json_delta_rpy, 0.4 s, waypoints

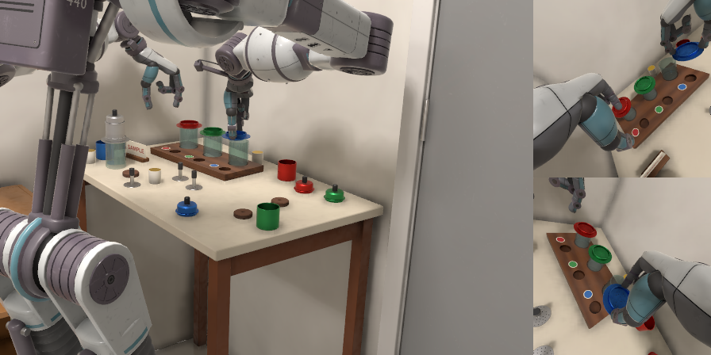R 744 193 136, -1 0 -100, 94 33 -1, 34, tips 22 21 153, 21 95 155, 8 55 80. L 763 468 172, 2 1 -100, -87 50 -1, 41, tips 21 -15 153, 21 -100 155, 9 -54 93. Base. Camera -803 -813 581, 82 48 -30, 51 -86 4

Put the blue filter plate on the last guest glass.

{"right": {"position": {"x": 57.3, "y": 25.0, "z": 2.0}, "rotation": {"roll": 0.2, "pitch": -0.6, "yaw": -0.1}, "grip": 0.16, "thumb": {"thumb_x": -1.0, "thumb_y": 11.0, "thumb_z": -2.0}, "index": {"index_x": 1.4, "index_y": -12.1, "index_z": -1.4}, "middle": {"middle_x": 0.0, "middle_y": 0.0, "middle_z": -0.1}}, "left": {"position": {"x": 1.1, "y": -0.2, "z": 1.1}, "rotation": {"roll": -0.4, "pitch": 0.1, "yaw": -0.3}, "thumb": {"thumb_x": -0.4, "thumb_y": 0.1, "thumb_z": 0.0}, "index": {"index_x": 0.0, "index_y": -0.5, "index_z": 0.0}, "middle": {"middle_x": 0.0, "middle_y": 0.0, "middle_z": -0.3}}, "base": {"forward": 0.3, "left": -0.3, "turn_left": 0.0}}
